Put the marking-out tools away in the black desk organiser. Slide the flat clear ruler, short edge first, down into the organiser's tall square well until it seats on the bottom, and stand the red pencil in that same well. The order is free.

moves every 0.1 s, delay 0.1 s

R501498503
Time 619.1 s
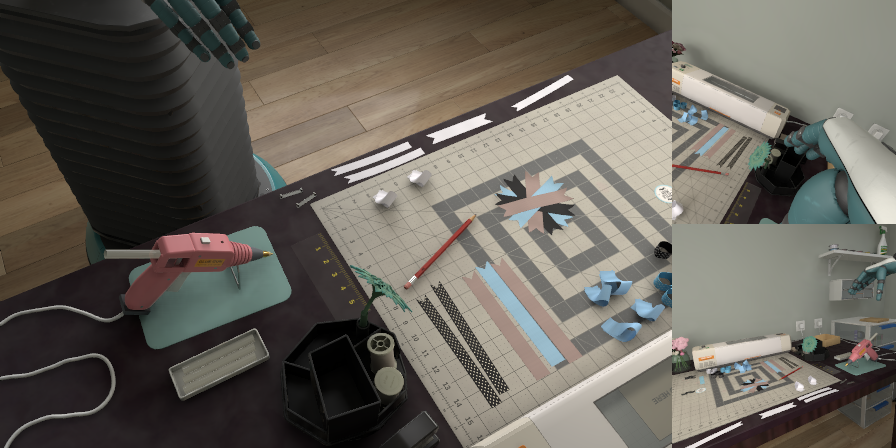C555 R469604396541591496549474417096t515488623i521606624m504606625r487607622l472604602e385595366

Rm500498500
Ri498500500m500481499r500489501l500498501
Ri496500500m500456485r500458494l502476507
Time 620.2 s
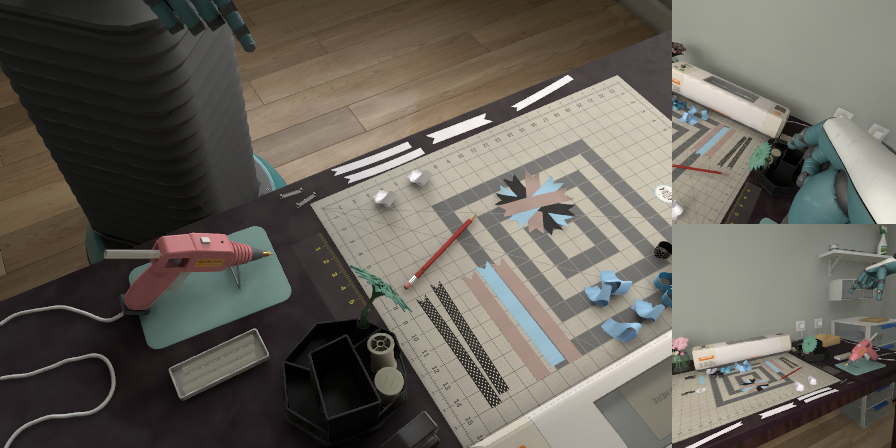C555 R469604396541591496549474417072t515488623i516605624m506544575r490540568l479539560e385595366

R506501506503499498500r500500498
R510504509506498498500r500500498
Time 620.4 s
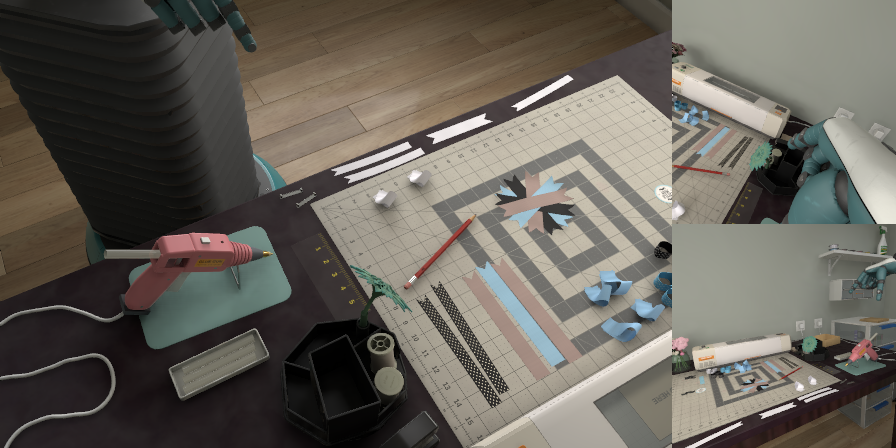C555 R470605397543590498549475416072t515488623i516605624m506544574r490539568l478539560e385595366

R513507512509498497500r500501499
R516509515512497495500r500501499
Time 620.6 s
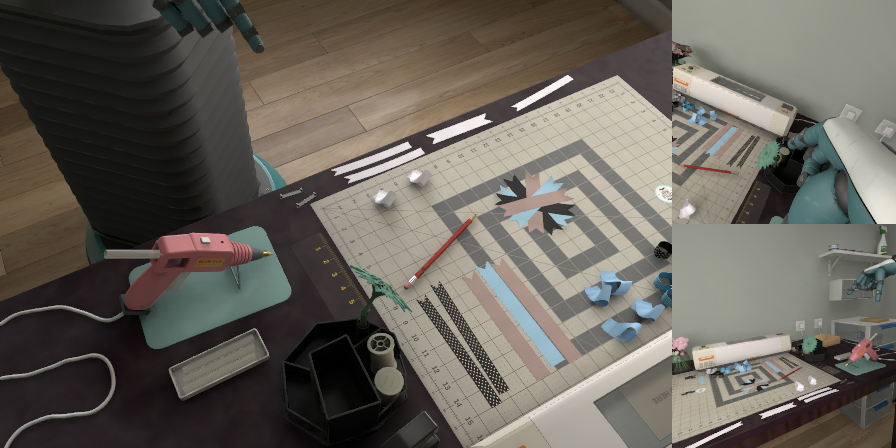C555 R472606399544590504550479416072t515488623i516605624m506544574r490539567l478539560e386597366

R519510517514497494500
R520512519517497494500
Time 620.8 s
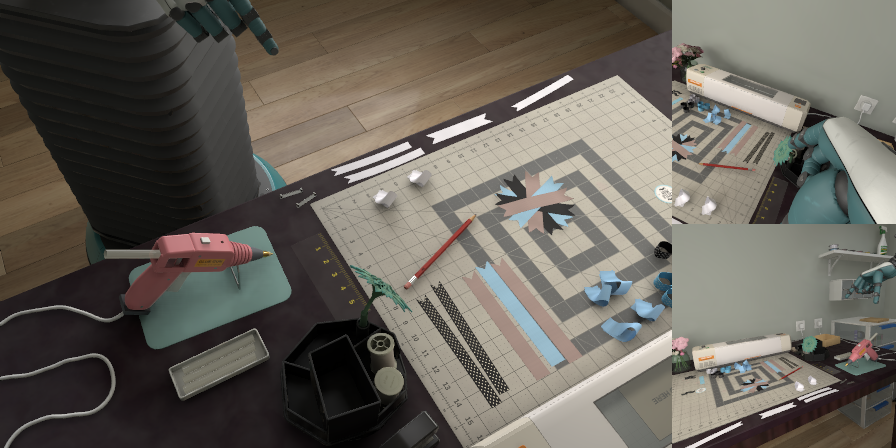C555 R476609402548587514551486415072t515488623i516605624m506544574r490540566l478539560e386598366

R521514522520497493500
R521515524523498493500
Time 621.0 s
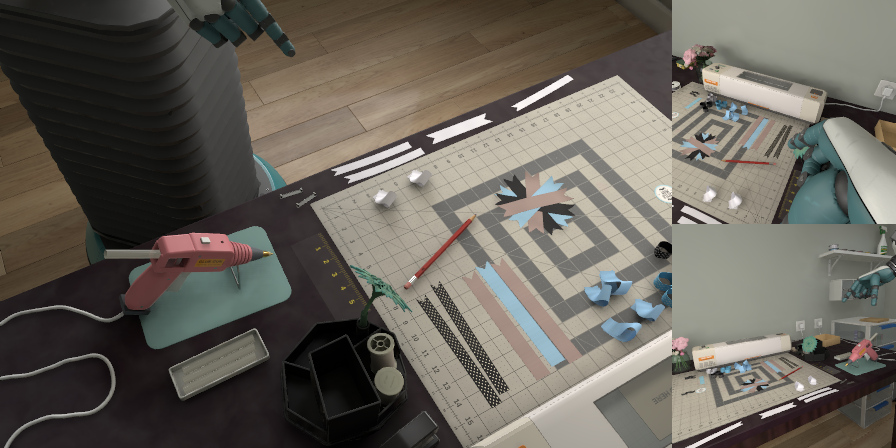C555 R480612406551582527552495415072t515488623i516605624m506544574r490540566l478539560e386601367

R521515525526499492500
R521515526529500492500
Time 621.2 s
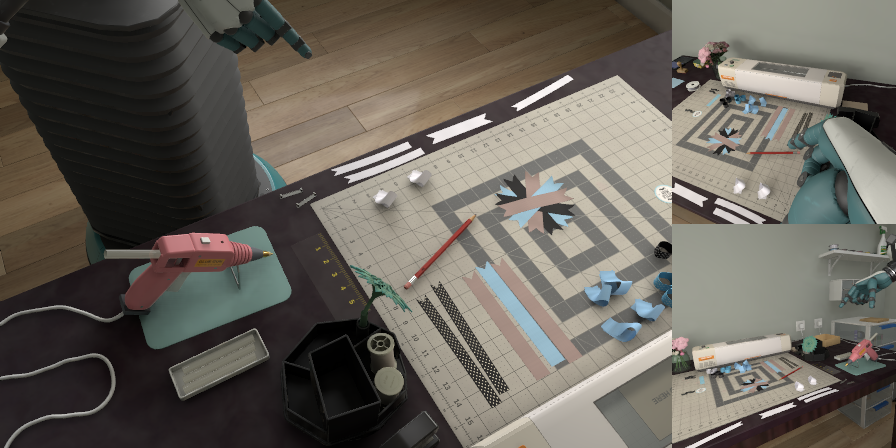C555 R483614410554575537553504415072t515488623i516605624m506544574r490540566l478539560e386603367

R520515525530501492500
R518515524533502493500
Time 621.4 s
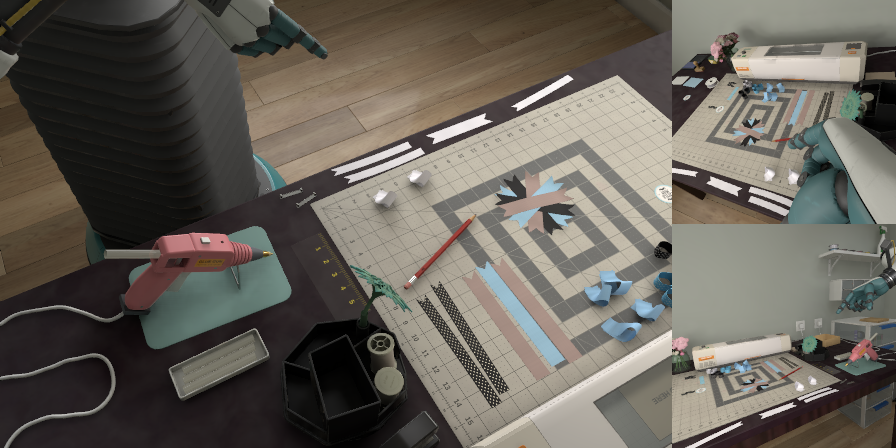C555 R488618417559559555553523419072t515488623i516605624m506544574r490540566l478539560e385609368

R516515521535504493500
R514515518536506494500
